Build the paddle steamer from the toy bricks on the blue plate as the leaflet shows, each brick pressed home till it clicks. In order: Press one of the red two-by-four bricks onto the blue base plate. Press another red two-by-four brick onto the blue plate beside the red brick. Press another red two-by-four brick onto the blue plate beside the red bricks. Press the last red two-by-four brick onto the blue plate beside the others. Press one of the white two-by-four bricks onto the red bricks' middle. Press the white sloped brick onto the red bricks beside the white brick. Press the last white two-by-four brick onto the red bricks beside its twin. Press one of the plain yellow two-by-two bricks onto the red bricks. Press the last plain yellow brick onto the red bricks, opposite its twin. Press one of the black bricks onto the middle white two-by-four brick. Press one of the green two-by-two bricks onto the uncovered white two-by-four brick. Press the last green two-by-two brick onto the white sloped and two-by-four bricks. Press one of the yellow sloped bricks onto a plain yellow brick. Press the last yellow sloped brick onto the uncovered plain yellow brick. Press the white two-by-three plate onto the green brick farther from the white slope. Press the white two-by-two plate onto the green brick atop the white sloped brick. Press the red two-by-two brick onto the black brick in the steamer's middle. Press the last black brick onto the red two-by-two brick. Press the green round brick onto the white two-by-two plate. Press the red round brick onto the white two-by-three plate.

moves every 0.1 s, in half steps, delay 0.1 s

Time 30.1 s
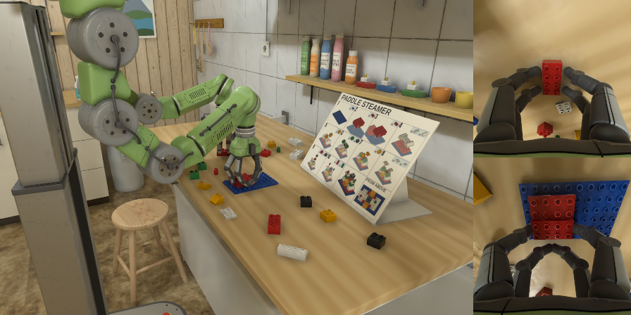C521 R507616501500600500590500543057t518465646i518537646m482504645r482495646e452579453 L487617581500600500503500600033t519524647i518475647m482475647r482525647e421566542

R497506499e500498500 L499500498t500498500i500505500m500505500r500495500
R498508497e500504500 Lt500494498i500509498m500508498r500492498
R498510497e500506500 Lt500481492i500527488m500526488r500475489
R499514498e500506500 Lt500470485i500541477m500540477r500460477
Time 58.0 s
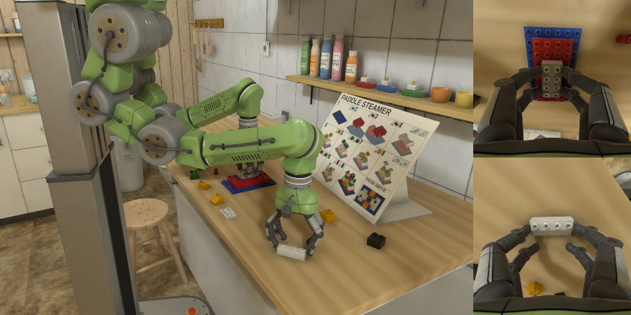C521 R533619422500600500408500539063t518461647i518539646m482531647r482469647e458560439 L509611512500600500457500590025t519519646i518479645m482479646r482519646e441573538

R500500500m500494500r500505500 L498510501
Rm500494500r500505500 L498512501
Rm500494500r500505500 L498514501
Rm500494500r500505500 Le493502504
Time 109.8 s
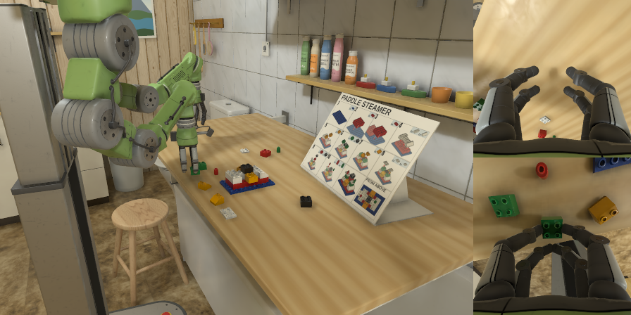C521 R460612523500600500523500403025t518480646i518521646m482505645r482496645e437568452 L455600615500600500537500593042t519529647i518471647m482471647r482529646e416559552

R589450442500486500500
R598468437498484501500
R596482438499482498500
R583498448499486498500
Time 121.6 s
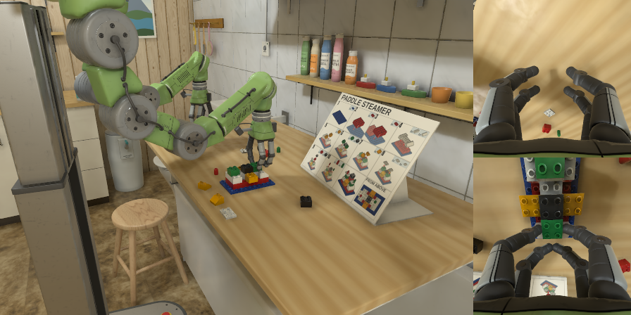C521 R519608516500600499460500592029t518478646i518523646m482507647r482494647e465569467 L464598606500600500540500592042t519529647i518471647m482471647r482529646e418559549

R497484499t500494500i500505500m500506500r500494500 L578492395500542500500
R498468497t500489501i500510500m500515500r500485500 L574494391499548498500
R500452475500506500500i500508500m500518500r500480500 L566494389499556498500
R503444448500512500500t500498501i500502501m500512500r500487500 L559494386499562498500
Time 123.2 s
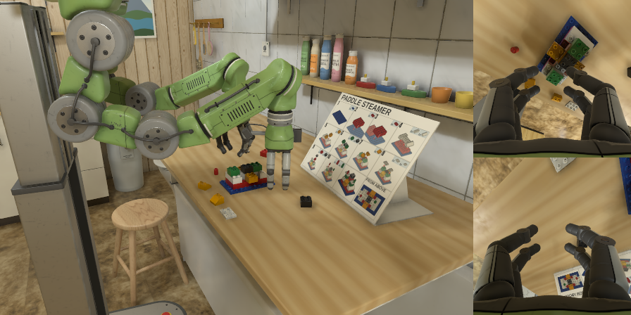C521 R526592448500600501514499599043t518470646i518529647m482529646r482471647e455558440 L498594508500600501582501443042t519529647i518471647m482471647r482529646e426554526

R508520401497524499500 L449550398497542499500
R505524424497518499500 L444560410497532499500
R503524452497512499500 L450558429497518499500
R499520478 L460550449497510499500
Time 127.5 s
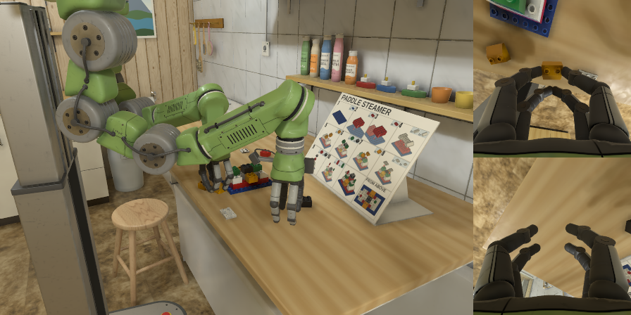C521 R529600425500600500533500594043t518470646i518529647m482529646r482471647e457563434 L485608480500600500569500428025t519520646i518479646m482497646r482506645e422564521

L573454551501408502500e553470495
L573468551501406502500
Re500502500 L570482550500408500500e550478504
L564496548499414498500
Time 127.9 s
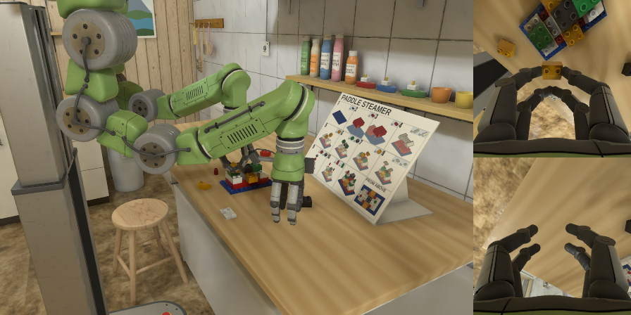C521 R529600425500600500533500594043t518470646i518529647m482529646r482471647e457563434 L500598491499600499599501484025t519520646i518479646m482497646r482506645e433558520

L552514539499430498500
L537530529499448498500
L519532517501470497500
L507524508501488497500
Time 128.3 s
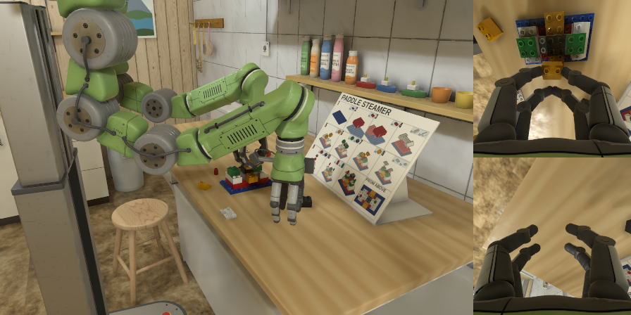C521 R529600425500600500533500594043t518470646i518529647m482529646r482471647e457564434 L512600499499600498593501536025t519520646i518479646m482497646r482506645e441559521

L498514501
L497504502
hold
hold
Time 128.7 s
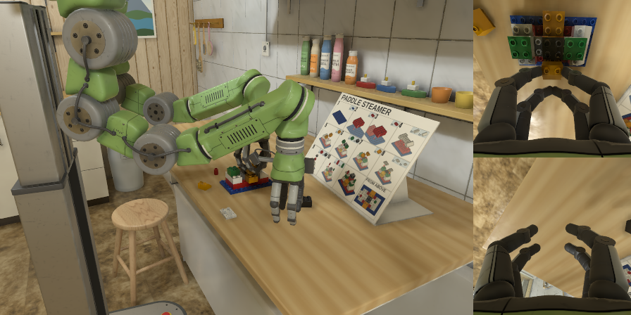C521 R529600425500600500533500594043t518470646i518529647m482529646r482471647e457564434 L513604500500600499591500541025t519520646i518479646m482497646r482506645e441561521

L498504504
L496508505501500497500
L497508506
L496506505
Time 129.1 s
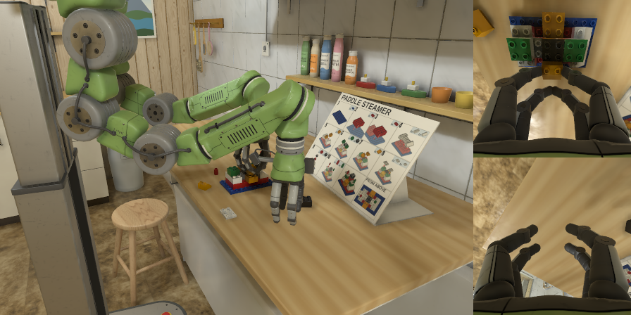C521 R529600425500600500533500594043t518470646i518529647m482529646r482471647e457564434 L513605500500600499591500541025t519520646i518479646m482497646r482506645e440562521

L496506505
L497506502
L498504501
L498504501
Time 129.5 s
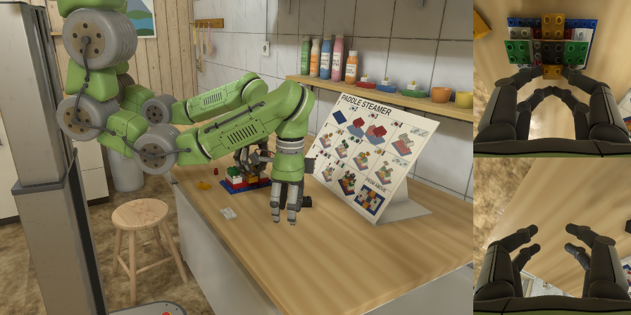C521 R529600425500600500533500594043t518470646i518529647m482529646r482471647e457564434 L512606501501600499591499541025t519520646i518479646m482497646r482506645e440563522

L498508501
L498510501
L497512502
L497514502
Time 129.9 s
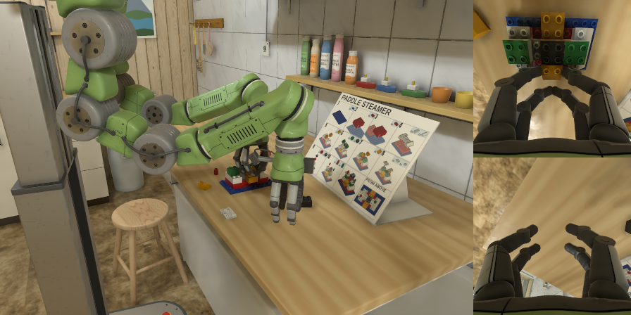C521 R529600425500600500533500594043t518470646i518529647m482529646r482471647e457564434 L513607501502600499591499541024t519519645i518479646m482497646r482506645e440563522

L497514502
L497516502
hold
hold
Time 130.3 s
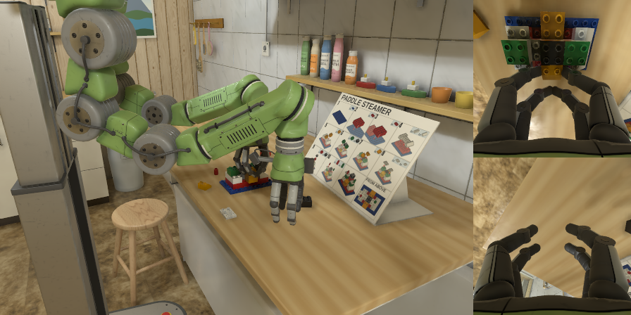C521 R529600425500600500533500594043t518470646i518529647m482529646r482471647e457564434 L513608501502600499591499541024t519519645i518479646m482497646r482506645e440564522

hold
L497506502t500484493i500525490m500523486r500477487
R499500503 L497500502t500501500i500501500m500501500r500499500
R498502517 L497498502i500499500m500499500r500501500
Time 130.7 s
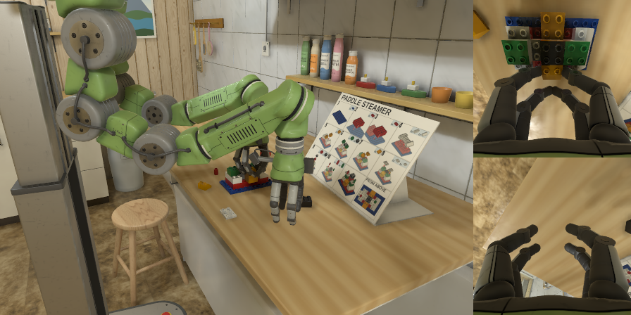C521 R529600425500600500533500594043t518470646i518529647m482529646r482471647e457564434 L513607501501600499591499541025t519520645i518479646m482496646r482506645e440564522

R495504535 Lt500501500i500499500m500499500r500501500
R492510567500496500500 Lt500501500i500499500m500499499r500501499
R489516594502490499500 L496496500t500502500i500499500m500498499r500502499
R485520615502480499500 L496484500t500510500i500492500m500488500r500513500
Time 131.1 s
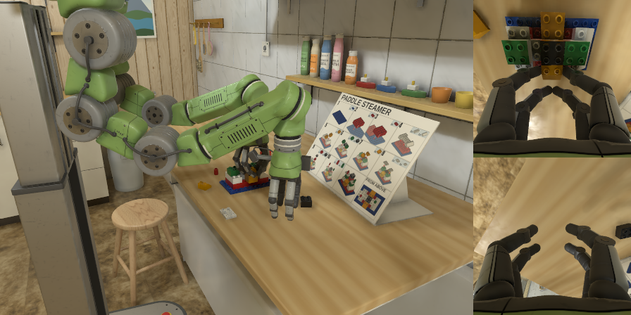C521 R528602434500600500531500595043t518470646i518529647m482529646r482471647e456565436 L512607501501600499591499541030t519522646i518476646m482493646r482508645e440564522

R479518625500468500500 L496466505t500512500m500482500r500518501
R465514624500452500500 L491448528500490500500t500508501i500495501m500482501
R449508617503440501500 L484438557500480500500t500502501i500499500m500487500r500510501
R428502603503430501500 L475446590501468502500r500506501
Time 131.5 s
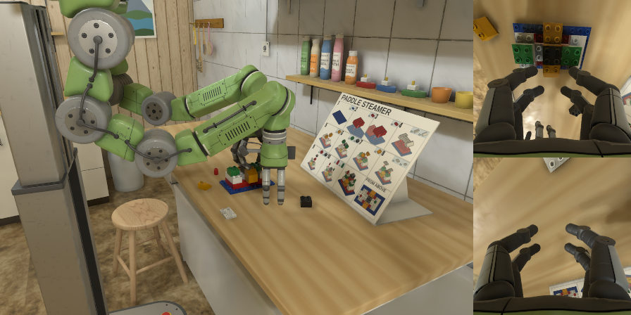C521 R523606459500600499505501600043t518470646i518529647m482529646r482471647e453569442 L511600504502600499589499545048t519533646i518469647m482477646r482525646e439561522

R411496594503426501500 L469460615501460502500t499497500i500502499m500496500
R401494584502430499500 L464476626501454502500t499496500i500501500r500502500
R397494577501434502500 L463486629501454502500
R396496576501440502500 L466496630502454503500
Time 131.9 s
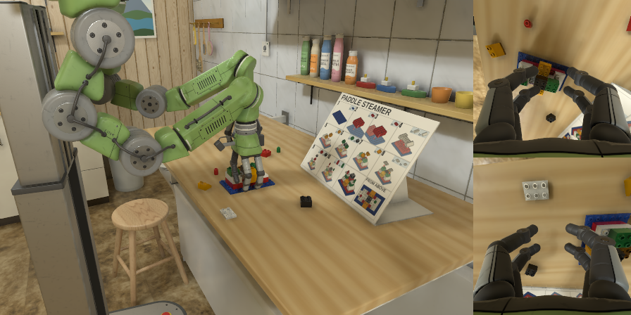C521 R504605478501600500456501590043t518470646i518529647m482529646r482471647e442569442 L505592528502600499573499569043t518530647i518471646m482472646r482529647e433557530

R399500581501446502500 L468502629502452503500
R406508586501454502500 L468510626501452502500
R415518585501464502500 L468516622503456501500
R436524578501474502500 L473524605503462501500
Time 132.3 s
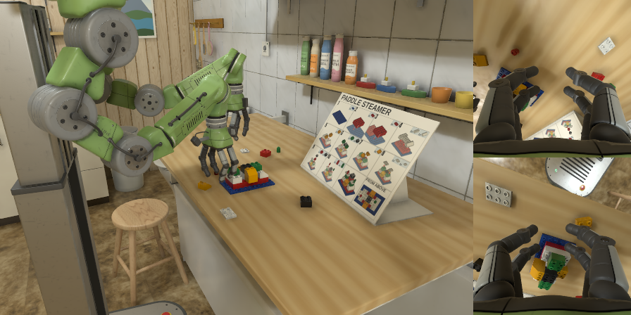C521 R484606495501600499427501568043t518470646i518529647m482529646r482471647e435568441 L498593554501600499546500589042t518529647i518471647m482471646r482529647e428557537

R457528566504484502500 L478528582501470502500
R476524546504492502500 L485526550501482502500
R487518526 L491522524503490501500
R494510510 L497512506
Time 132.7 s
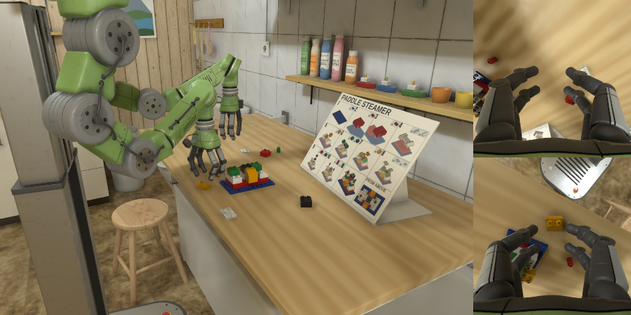C521 R476611507500600499420501560043t518470646i518529647m482529646r482471647e437572445 L494599569500600499529501596042t518529647i518471647m482471646r482529647e427561541

hold
hold
hold
hold
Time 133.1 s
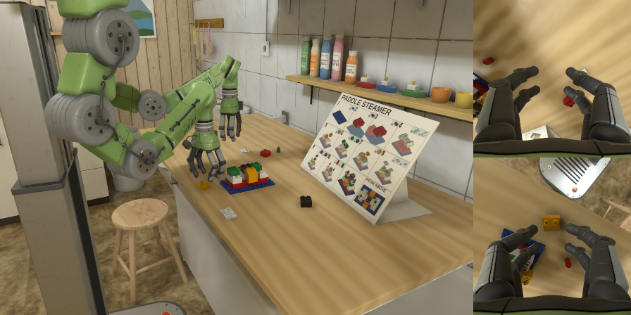C521 R475612508500600500420500560043t518470646i518529647m482529646r482471647e437574445 L494600569500600500528500596042t518529647i518471647m482471646r482529647e427563541

hold
L498500497
R501500497
hold
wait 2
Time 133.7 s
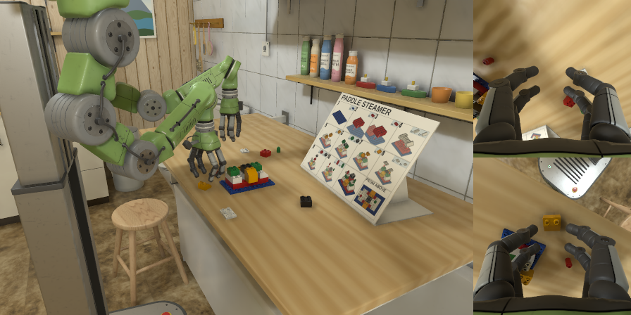C521 R475613508500600500420500560043t518470646i518529647m482529646r482471647e437574445 L494600569500600500528500596042t518529647i518471647m482471646r482529647e427563541

R497510499
R497520499t500502500i500497500m500498500r500503500
R498524497t500505500i500495500m500495500r500505500
R498522497i500495500r500505500
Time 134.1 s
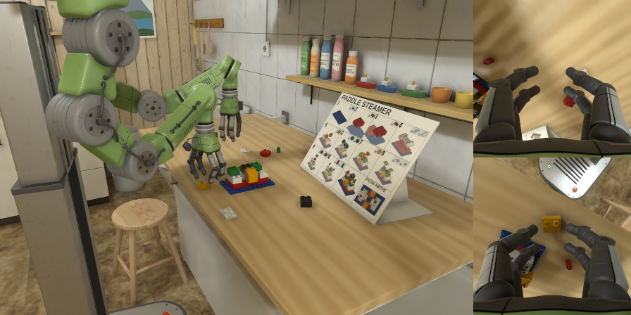C521 R475615508500600500420500560042t518471646i518529647m482529646r482471647e437575445 L494600569500600500528500596042t518529647i518471647m482471646r482529647e427563541

R499514498t500504500i500495500m500495500r500505500
R497506499t500504500i500495500m500495500r500505500
R499502498t500504500i500495500m500495500r500505500
Rt500501500i500495500m500495500r500505500
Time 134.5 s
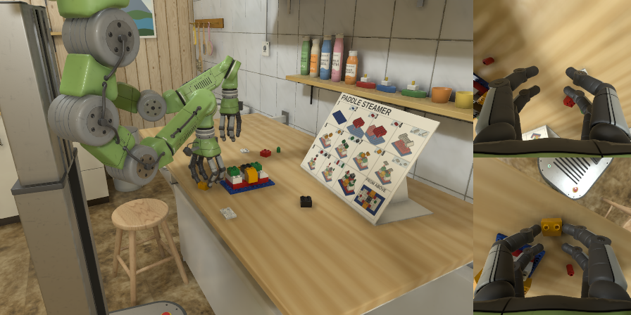C521 R475618508500600500420500560031t518476646i518523647m482523646r482477647e437576445 L494600569500600500528500596042t518529647i518471647m482471646r482529647e427563541

Rt500499500i500500499m500495500r500505500
Ri500500499m500495500r500505500
Rm500495500r500505500
Rm500495500r500505500
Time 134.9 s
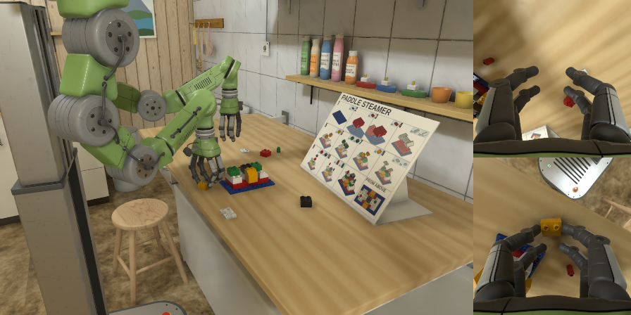C521 R475618508500600500420500560031t518476647i518522646m482517646r482483647e437577445 L494600569500600500528500596042t518529647i518471647m482471646r482529647e427563541

Rm500495500r500505500
Rm500495500r500505500
Rm500495500r500505500
R497500499m500495500r500505500
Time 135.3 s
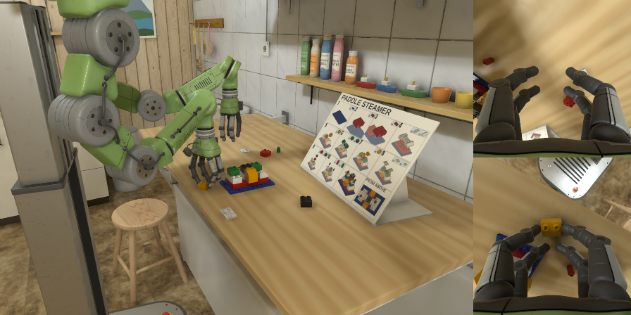C521 R475618508500600500420500560031t518476647i518523646m482512647r482489647e437577444 L494600569500600500528500596042t518529647i518471647m482471646r482529647e427563541

Rm500495500r500505500
Rm500495500r500504500
Rt500513496i500483494m500484492r500516491
Rt500525490i500466484m500469479r500531478
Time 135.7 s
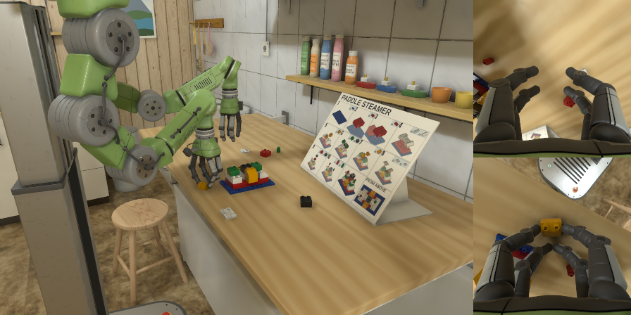C521 R475618508500600500420500560031t518476647i518523646m482507647r482493647e437577444 L494600569500600500528500596042t518529647i518471647m482471646r482529647e427563541

R499496498t500533483i500456474m500460467r500541466
R499486498r500539468
R499472498500498500500t501532483i500457474m500460468r500540468
R504446502500492500500
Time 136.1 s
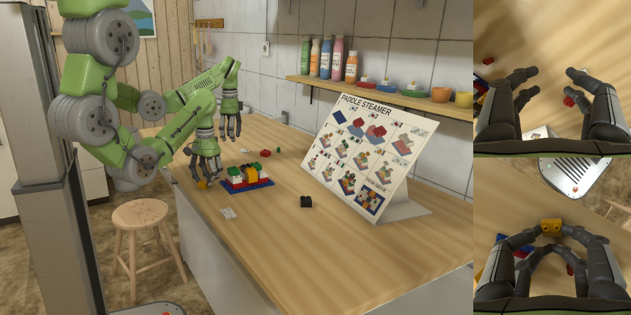C521 R475618508500600500420500560025t518479646i518520645m482505645r482495645e437576445 L494600569500600500528500596042t518529647i518471647m482471646r482529647e427563541

R514422508500484500500t500531484
R535414517500462500500
R554420527500438500500
R569440537502422499500
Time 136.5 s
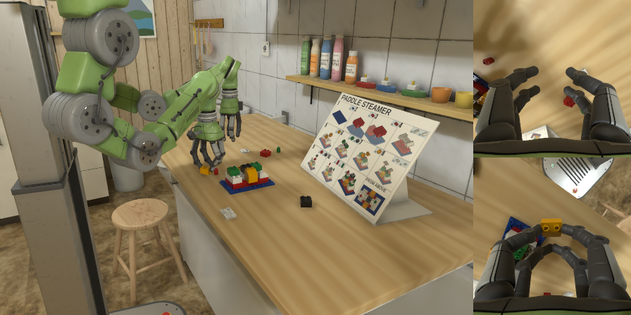C521 R479603510500600501412500548025t518479646i518520645m482505645r482496645e440567449 L494600569500600500528500596042t518529647i518471647m482471646r482529647e427563541

R573464539502414499500
R575490538502414499500
R568510535503422498500
R553532528503440498500
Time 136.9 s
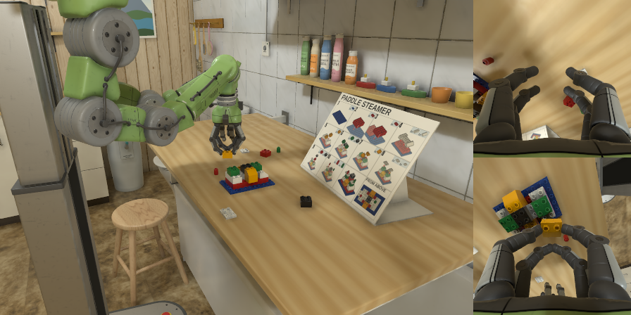C521 R494595518499600501400499491025t518479646i518520645m482505645r482496645e450556460 L494600569500600500528500596042t518529647i518471647m482471646r482529647e427563541

R535544517502458496500 L498498497
R516540507502478496500
R503528501
R497514499502498499500
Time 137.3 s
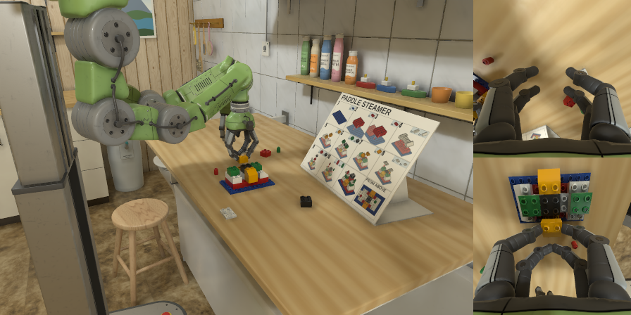C521 R503602523499600501408499460025t518479646i518520645m482505645r482496645e455558464 L494600569500600500528500596042t518529647i518471647m482471646r482529647e426563541

R497504499
hold
hold
R500504496499502498500
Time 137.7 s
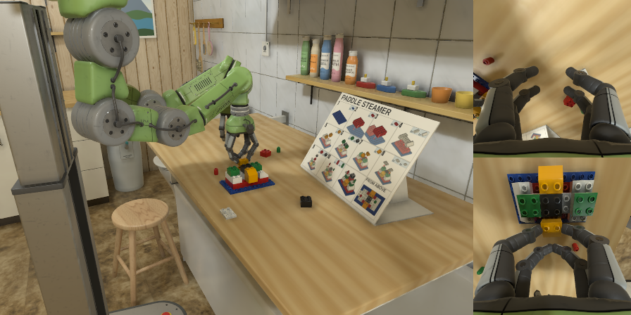C521 R502604523499600502409500459025t518479646i518520645m482505645r482496645e455559464 L494600569500600500528500596042t518529647i518471647m482471646r482529647e427563541

R501508493498504497500
R501508493
R501506493
R500506496
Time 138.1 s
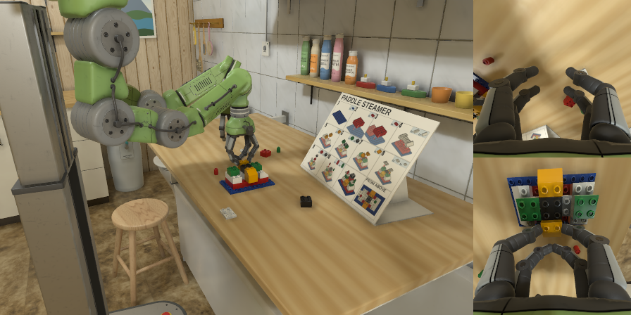C521 R503606522501600501408501460025t518479646i518520645m482505645r482496645e454560464 L494600569500600500528500596042t518529647i518471647m482471646r482529647e427563541

R499506498
R499506498
R497508499
R497510499
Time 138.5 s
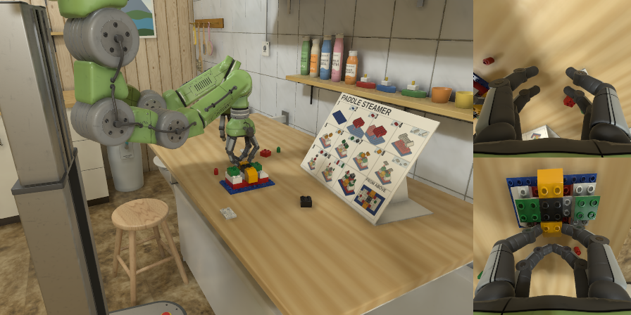C521 R503606522501600501408501461025t518479645i518520645m482505645r482496645e454560463 L494600569500600500528500596042t518529647i518471647m482471646r482529647e427563541

R498512497
R498516497
R499516498
R499516498
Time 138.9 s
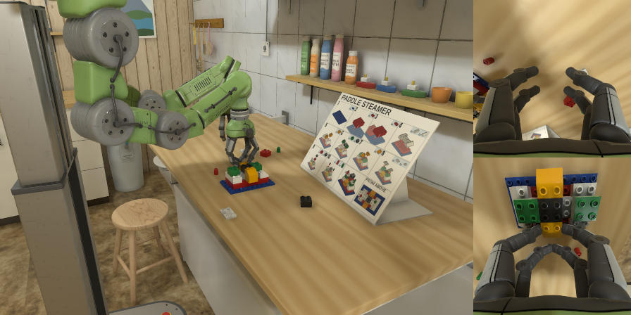C521 R503607522501600501408501461025t518480645i518520645m482505645r482496645e454561463 L494600569500600500528500596042t518529647i518471647m482471646r482529647e427563541

R498516497
R498516497
R498516497499500503500
hold
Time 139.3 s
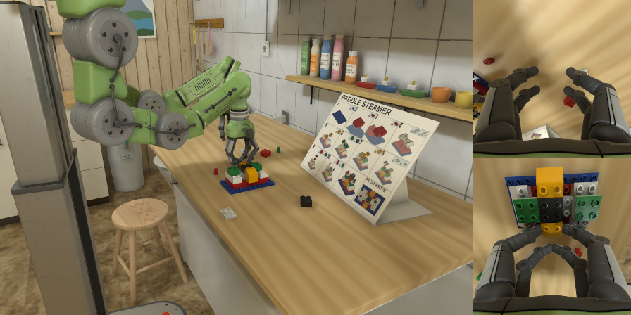C521 R503608522501600501408502461024t518480645i518520645m482505645r482496645e454561464 L494600569500600500528500596042t518529647i518471647m482471646r482529647e427563541

hold
Lt500501500
Lt500507502i500494502m500493502r500507502
Lt500521504i500479504m500479504r500521504
Lt500535502i500465502m500464502r500535502
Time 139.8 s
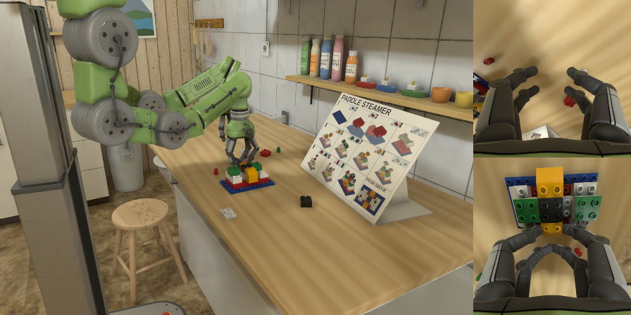C521 R503608522501600500408501461024t518480645i518520645m482505645r482496645e454561464 L494600569500600500528500596049t518533648i518468648m482468648r482532648e427563541

Lt500535498i500463498m500463498r500537498
Li500474496m500474496r500526496
Rm500461468r500539468 Lt500513497
Rm500462468r500538468
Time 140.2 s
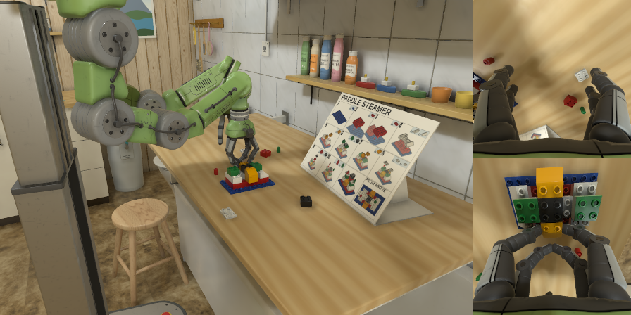C521 R503608522501600500408501461024t518480645i518520645m482505645r482496645e454561464 L494600569500600500528500596126t518571647i518429648m482429647r482571648e427563541

Rm500463469
Rm500464469r500537469 Lt501500500
R498514497t500524489i500465483m500471478r500530478 Lt501495500i500503500m500503500r500498500
R498508497t500508497i500487496m500489494r500510494 Lt500489500i500508500m500508500r500492500
R498500497t500499500i500500501m500501501r500498501 Lt500488500i500511500m500512500r500488500
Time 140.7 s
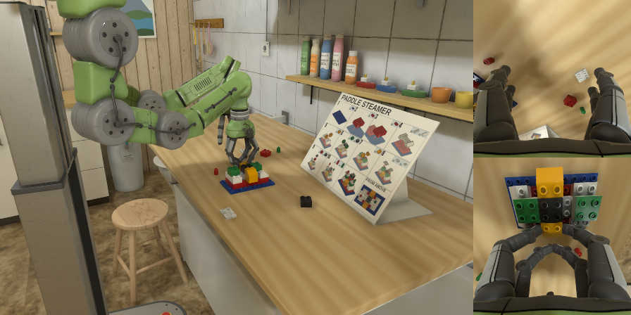C521 R503608522501600500408501461025t518480645i518520645m482505644r482496644e454561464 L494600569500600500528500596126t519574647i518427647m482427647r482573647e427563541

R498500497t500499500i500501500m500501501r500498501 Lt500490500i500511500m500511500r500489500
R498500497t500499500i500501500m500502500r500498500 Lt500493500i500510500m500511500r500489500
Rt500499500i500501500m500502500r500498500 Lt500494500i500510500m500511500r500489500
R498496497t500495500i500505500m500507500r500493500 Lt500495500i500510500m500511500r500489500
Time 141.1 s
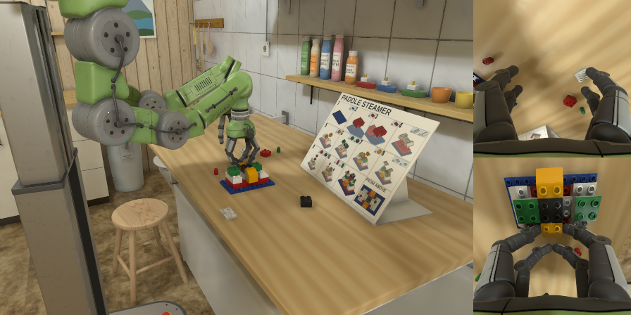C521 R503608522500600500408500461030t518477645i518523646m482507646r482493646e454561464 L494600569500600500528500596104t519560647i518440647m482441647r482559647e427563541

R499482498t500490501i500509501m500515501r500485501 Lt500494500i500510500m500511500r500489500
R498468497t501491501i500507501m500517501r500482501 Lt500493500i500511498m500511496r500489496
R500462488t501496501i500503501m500514501 Lt500492500i500511494m500511491r500489492
R506464474i500501500m500509500r500491500 L498500497t500492500i500512489m500512486r500488486
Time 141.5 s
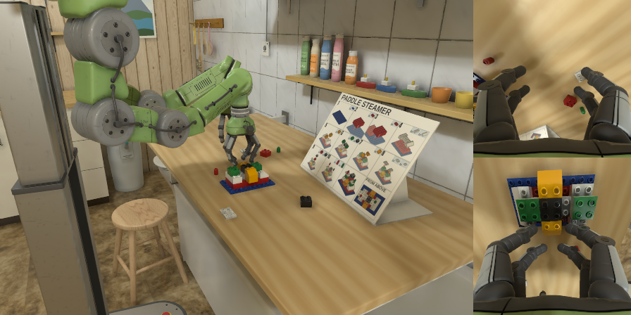C521 R503604522500600501408500461045t518468646i518529646m482520646r482480646e454559464 L494600569500600500528500596084t519552647i518453647m482455646r482545646e427563541

R520470442500506500500t500502500i500499500m500505500r500495500 L499498482t500492496i500512485m500511487r500489487
R532478410500512500500t500503500e500496479 L498498460500502500500t500491492i500510489m500504493r500496493e490490487
R540488388500520500500 L500496427500506500500t500491489i500503494m500503496r500497496
R544492378500528500500 L499496397500510500500t500489488i500502499m500502499r500498499
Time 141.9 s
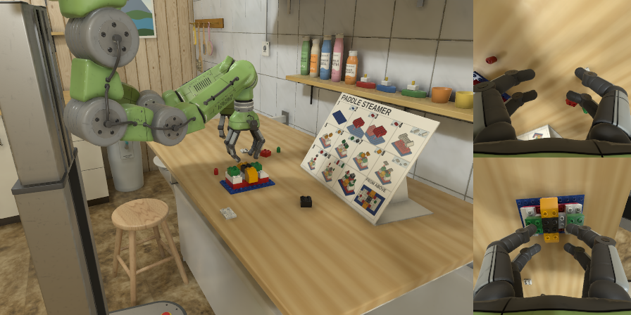C521 R507598511500600501407501464045t519469647i518530647m482528646r482472646e454557458 L494600566500600500529500596056t518541643i518469632m482469632r482531632e426562540

R545498373498536501500 L499496376500516500500t500490496i500503499m500504499r500496498
R543500374498542501500 L499494369500524500500t500491500i500514495m500515495r500485495
R539506374498546501500 L498496368498530501500t500503501i500501500m500501500r500499500
R534506375497550499500 L497496366498534501500t500502496i500497501m500497501
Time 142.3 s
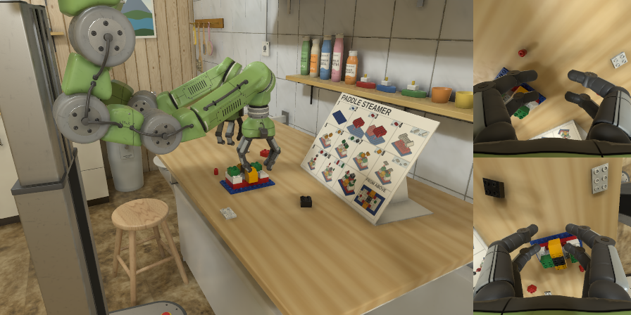C521 R517597486500600501401500488043t519471647i518529647m482529646r482471646e453558449 L494599542500600501540499592039t518529635i518474630m482474630r482526629e422562534

R527508374497554499500 L494498365497538499500t500501495
R521508371497556499500 L493500366497542499500
R515508369497554499500 L491508367498544501500
R508506369498554501500 L491516367498544501500r500501500
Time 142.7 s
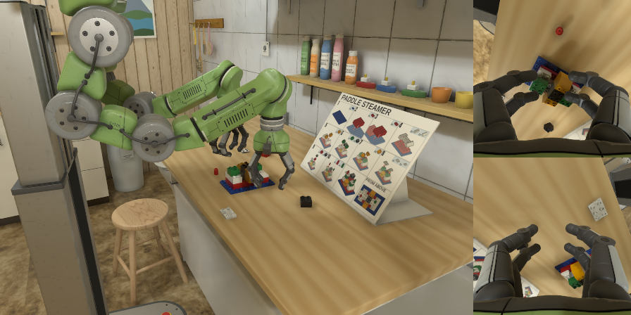C521 R523599459500600501403500525043t519471647i518529647m482529646r482471646e452560442 L494599514500600501562499578042t518530631i518472630m482472630r482528630e423562528

R504504369498550501500e497490474 L490526370497544499500
R502504370498546501500 L492536373497540499500
R498502372497540499500 L493548379497534499500
R494500377497532499500 L496556387497528499500
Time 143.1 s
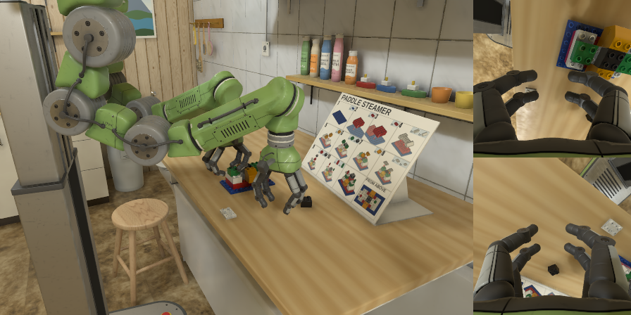C521 R525600432500600501418499558043t519471647i518529647m482529646r482471646e451559436 L493604487500600501583500555042t518529630i518471630m482471631r482529631e427565520

R491498392497522499500 L499556406497518499500
R492498413498512501500 L500548427496510498500
R494496441 L500534452496506498500
R496496465497502499500 L499520470
